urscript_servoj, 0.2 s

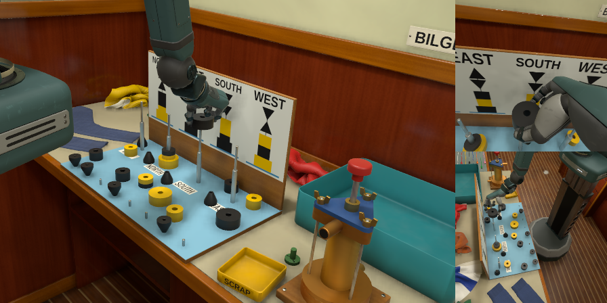R joints 4 56 109 -34 49, 662 -3 1013, 37 43 -82, 76 -65 0, 33, tips 15 13 124, 15 77 125, 7 45 63. Torso joints 868. Camera -267 -483 1400, 83 37 -41, 43 -90 6
servoj([0.0648, 0.9804, 1.8982, -0.5913, 0.8584])
rq_move(168)
set_thumb([0.015, 0.013, 0.124])
set_index([0.015, 0.077, 0.125])
set_middle([0.007, 0.045, 0.063])
set_torso([0.868])

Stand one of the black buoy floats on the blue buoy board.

servoj([0.0531, 0.9899, 1.8755, -0.5778, 0.8587])
rq_move(208)
set_thumb([0.015, 0.026, 0.122])
set_index([0.016, 0.063, 0.123])
